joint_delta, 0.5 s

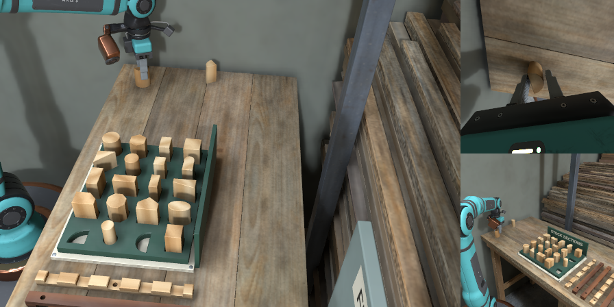R joints -41 -10 116 0 74 -161, 426 314 49, 0 0 -100, 37 -93 0, 33. Camera 695 -863 791, 0 75 -67, 100 3 4

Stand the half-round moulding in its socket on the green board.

R500498491500511500467
